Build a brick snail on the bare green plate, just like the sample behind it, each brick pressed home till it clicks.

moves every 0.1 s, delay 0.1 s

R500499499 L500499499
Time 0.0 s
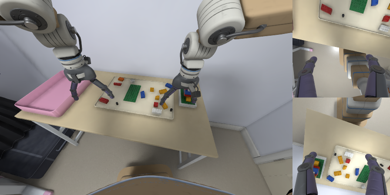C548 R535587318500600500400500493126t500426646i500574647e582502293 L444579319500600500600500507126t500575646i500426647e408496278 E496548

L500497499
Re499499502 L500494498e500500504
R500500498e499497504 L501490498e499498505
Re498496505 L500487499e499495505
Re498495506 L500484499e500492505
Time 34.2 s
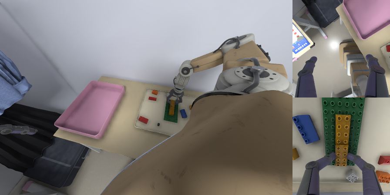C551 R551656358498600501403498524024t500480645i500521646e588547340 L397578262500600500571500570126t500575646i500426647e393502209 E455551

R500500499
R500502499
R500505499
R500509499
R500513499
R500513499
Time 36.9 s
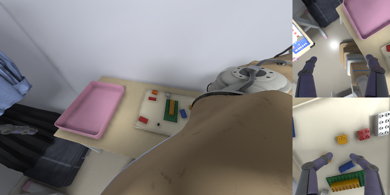C551 R593649330500600500458500409044t500469646i500530646e616534305 L397578263500600500571500570126t500575646i500426647e392503210 E455551

R511503492500489500500
R504500497
hold
hold
R500506498500499499500
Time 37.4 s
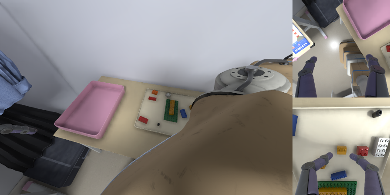C551 R597650328500600500471500404044t500469646i500530646e616533304 L397578263500600500571500570126t500575646i500426647e393502210 E455551

R500513497
R500515498
R500513499t500505500i500496500
R500509499
R500505499t500505500i500496500
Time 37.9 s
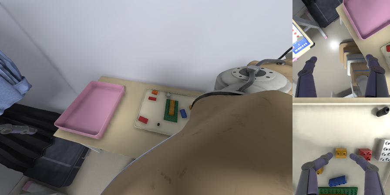C551 R597657327500600500472500404040t500472646i500528646e614537309 L397578263500600500571500570126t500575646i500426647e393502210 E455551

Rt500505500i500496500
Rt500505500i500496500
Rt500505500i500496500
Rt500505500i500496500
Rt500506498i500492498
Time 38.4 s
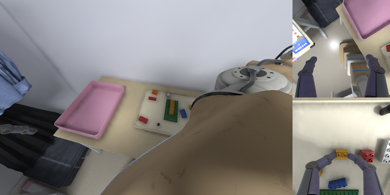C551 R597658327500600500472500404029t500479646i500524647e614538309 L397578263500600500571500570126t500575646i500426647e393502210 E455551

Rt500517493i500475490
R499498498501499500500t500526487i500462480
R495492499501495500500t500528485i500459477
R488486499500490500500t500528486i500458478
R477485500499481500500
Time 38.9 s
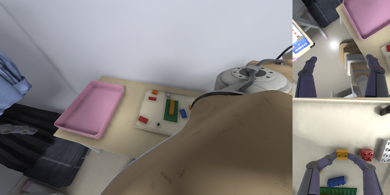C551 R594655327500600500479500402024t500481645i500523646e614536309 L397578263500600500571500570126t500575646i500426647e393502210 E455551

R466487501499471500500i500458477e494501513
R460489501499466500500e491506518
R457490502499463500500
R456491502499462500500
R455491501499461500500
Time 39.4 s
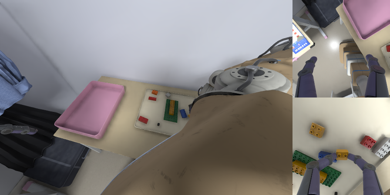C551 R573650329501600499542499409024t500481645i500523646e609539320 L397578263500600500571500570126t500575646i500426647e393502210 E455551

R456493501500462499500
R456494502500462499500
R457495502500464499500
R459497501499465499500
R467501500499472500500
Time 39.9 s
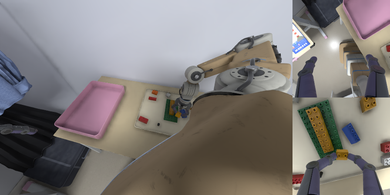C551 R550648330503600500591497458024t500481645i500523646e592547337 L397578263500600500571500570126t500575646i500426647e393502210 E455551

R477504500500480500500
R489506499501489500500
R497506499
R500504499500500500500
hold
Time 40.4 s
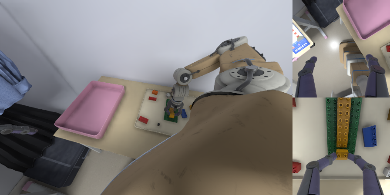C551 R544651331503600500597497476024t500481645i500523646e585550341 L398578263500600500571500570126t500575646i500426647e393502209 E455551

hold
hold
R500502499
R500506500e494500503
R500508501
R500508501
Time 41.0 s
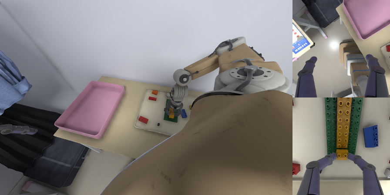C551 R544653331503600500597497476024t500481645i500523646e583551342 L397578263500600500571500570126t500575646i500426647e393502210 E455551

R501507499
R501505499
R500505499
R500506499
R500509498
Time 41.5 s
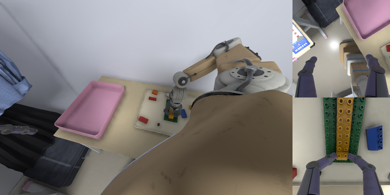C551 R544657332503600500597497476024t500482645i500523646e582552343 L397578263500600500571500570126t500575646i500426647e393503210 E455551

R500509497
R500509497i500458478
hold
hold
R501503498t500520491i500467486
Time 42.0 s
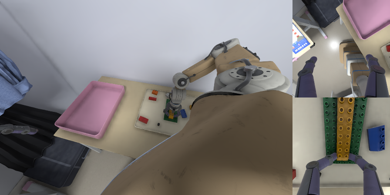C551 R544658332503600501597497476024t500483644i500524645e582553343 L397578263500600500571500570126t500575646i500426647e393503210 E455551

R502498499t500507498i500487497
R501497499t500499500i500501500
R500496499t500498499i500503500
R500489498t500496499i500505500
R498482498500502500500t500490500i500506500
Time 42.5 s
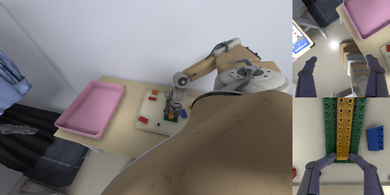C551 R544656332503600500597497476030t500480644i500527646e583551342 L398578263500600500571500570126t500575646i500426647e393502209 E455551

R490483497500510500500t500490502i500505501
R481487496500519500500i500501501
R472490495500529500500
R465492494500536500500i500499500
R463494493500538501500
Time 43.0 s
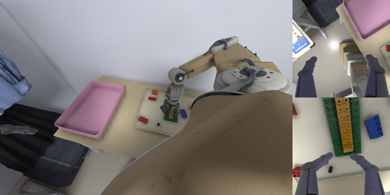C551 R535650330503600499584497445044t500470646i500530647e574552346 L397578263500600500571500570126t500575646i500426647e393502210 E455551

R462495493501540501500e460504511
R463496493501540500500
R463496493501539500500
R462497493501540501500
R462498493501540501500
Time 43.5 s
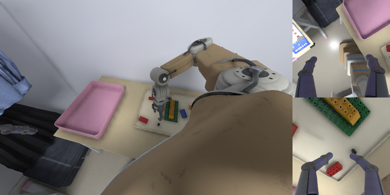C551 R514648327501600499525499403044t500469646i500530646e553555350 L398578262500600500571500570126t500575646i500426647e393502209 E455551

R463500493500539501500e460501499
R467502494500535501500e461497497
R473503495501529500500
R482504496501520500500
R491503497500510501500
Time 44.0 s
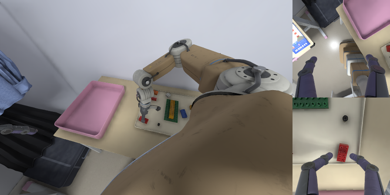C551 R497649325501600500464500407044t500469646i500530646e536556349 L398578262500600500571500570126t500575646i500426647e393502209 E455551

R498500499500503501500
hold
R501499499
hold
hold
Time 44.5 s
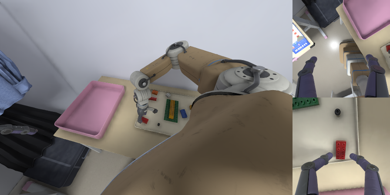C551 R495650325500600500458500409044t500469646i500530646e536556349 L398578262500600500571500570126t500575646i500426647e393502209 E455551

hold
R501499500
hold
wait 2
R500506499
R500513500
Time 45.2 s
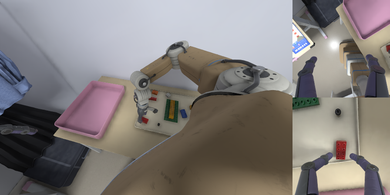C551 R495650325500600500458500409044t500469646i500530646e536557349 L398578262500600500571500570126t500575646i500426647e393502209 E455551

R501515500
R501514499500501500500t500505500i500495500
R500509499
R500505499t500505500i500495500
Rt500505500i500495500
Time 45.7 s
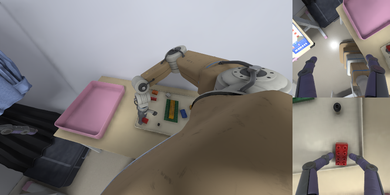C551 R495658325500600500457500410036t500474646i500526646e536561348 L398578262500600500571500570126t500575646i500426647e393502209 E455551

Rt500504500i500495500
Rt500505500i500495500
Rt500501500i500499500
Rt500511496i500484494
Rt500522490i500468485
R502497499t500529486i500459477
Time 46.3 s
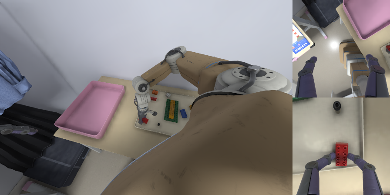C551 R495658325500600500457500409026t500479646i500522646e536561348 L398578262500600500571500570126t500575646i500426647e393502209 E455551

R508491500500499500500
R516484503500498500500
R534481508500496500500
R551482513500495500500
R562483516499494500500
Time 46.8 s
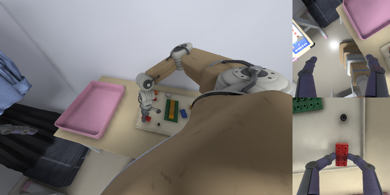C551 R506652328500600500461500408025t500480645i500521646e551556350 L398578262500600500571500570126t500575646i500426647e394502209 E455551

R566485516499493500500
R564489516499493500500
R562491515500494500500
R551496512500495499500
R537502508500496499500
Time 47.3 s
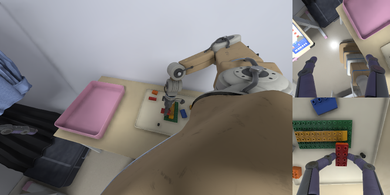C551 R539646336499600499472498404025t500480645i500521646e587547340 L398578262500600500571500570126t500575646i500426647e393502209 E455551

R519506504
R507506502
R501503500
hold
R500499498
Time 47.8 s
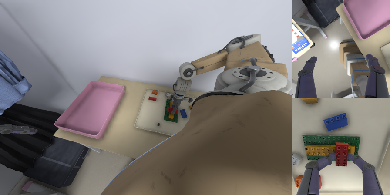C551 R547649338499600498475498403025t500480645i500521646e591547338 L397578263500600500571500570126t500575646i500426647e393502209 E455551

hold
R499499499
R498501500500499500500
R498504500
R499504499
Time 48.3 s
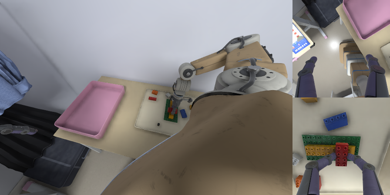C551 R546650339499600498476498403025t500480645i500521646e589547339 L397578263500600500571500570126t500575646i500426647e393502209 E455551

R500504499500500500500
R501505499
R501507499
R501510499
R501513498
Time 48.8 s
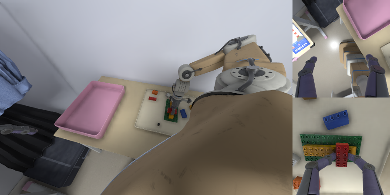C551 R546652339499600498476498403024t500481644i500521645e589548340 L398578263500600500571500570126t500575646i500426647e393503210 E455551

hold
R501511499
hold
hold
R501504499
R501499499
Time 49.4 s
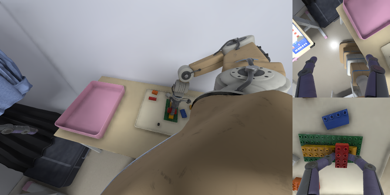C551 R546653340499600498476498403024t500480644i500521644e589548340 L397578263500600500571500570126t500575646i500426647e393503211 E455551

R501499499
hold
hold
hold
R500500498
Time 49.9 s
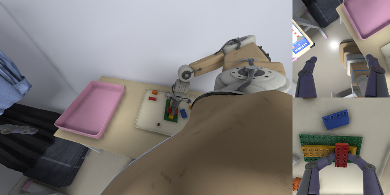C551 R546653339499600498476498403024t500480645i500521644e589548339 L397578263500600500571500570126t500575646i500426647e393502210 E455551

R499500498
hold
R500501498
R500502498
R500502499
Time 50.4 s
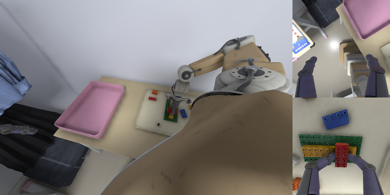C551 R546653339499600498476498403024t500479645i500521644e589548339 L397578263500600500571500570126t500575646i500426647e393502210 E455551

hold
R501502498
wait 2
R500501498t500515495i500478493
R500500498t500501500i500499500
R501499498t500498500i500502500
R501498499
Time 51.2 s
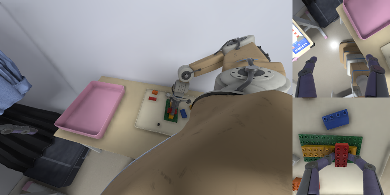C551 R546653339499600498476498403027t500478645i500522645e589548339 L397578263500600500571500570126t500575646i500426647e393502210 E455551

R500496499
R500494499
R500494498
hold
hold
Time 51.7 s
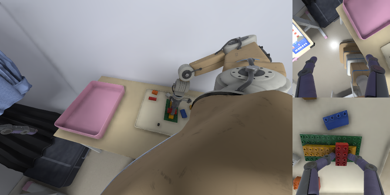C551 R546651339499600498476498403030t500477645i500524645e589548339 L397578262500600500571500570126t500575646i500426647e393502209 E455551

Rt500498501i500499502
R500499499
Rt500498501i500498502
Ri500496500
Rt500506499i500492498
Rt500518494i500476490
Rt500527488i500464480
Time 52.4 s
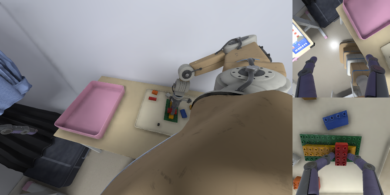C551 R546651339499600498476498403028t500476646i500521646e589548339 L397578263500600500571500570126t500575646i500426647e393502210 E455551

Rt500528487i500461478
Rt500529487i500460478
Rt500528487
R500499499
R500500499
R500500499
R500502498
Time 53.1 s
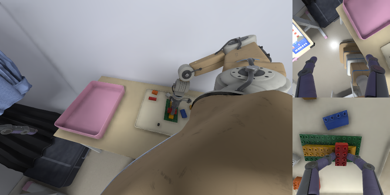C551 R546652339499600498476498403024t500479645i500520645e589548339 L397578263500600500571500570126t500575646i500426647e393502209 E455551

R500505498
R500508498
R500510499
R500509499
hold
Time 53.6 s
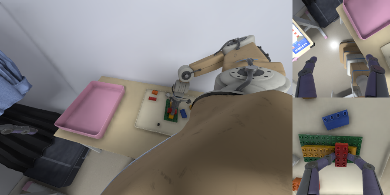C551 R546653339499600499476498403024t500479644i500520645e589549340 L397578263500600500571500570126t500575646i500426647e393503210 E455551

hold
hold
R500503499t500521491i500469486
R500499498t500507498i500488497
R500498499t500499500i500501500
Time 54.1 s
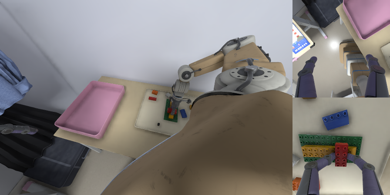C551 R546652339500600498476498403025t500478645i500520645e589548339 L397578263500600500571500570126t500575646i500426647e393503210 E455551

R500497499t500497500i500503500
R502490499t500496500i500504500
R507483500t500492500i500507500
R523482505500499500500t500494501i500507501
R540485511500497500500i500505501
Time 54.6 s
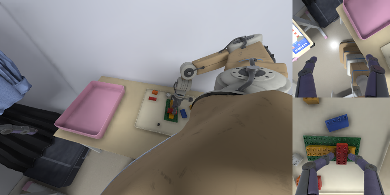C551 R551647340499600498477498403041t500470645i500528646e595545335 L398578262500600500571500570126t500575646i500426647e393502209 E455551

R553492514501496500500e534488469 Le501500502
R560498516501496499500e530491468
R560503516501496499500e523492473
R555506515501496500500e514494482
R543509511502497500500e507497490
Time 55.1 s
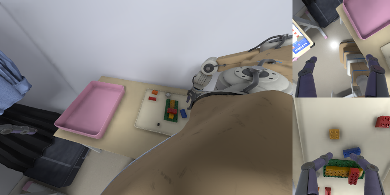C551 R580647349499600499484499401044t500469646i500530646e608540320 L397578263500600500571500570126t500575646i500426647e393502210 E455551

R528509507502498499500e502500498
R513505503
hold
hold
R500498498
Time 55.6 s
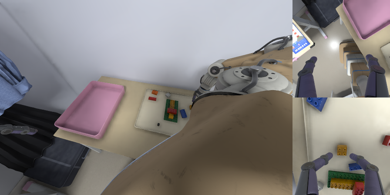C551 R588650351500600500485500401044t500469646i500530646e609540319 L397578263500600500571500570126t500575646i500426647e393502209 E455551

hold
hold
hold
R499498498
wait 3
R500506498
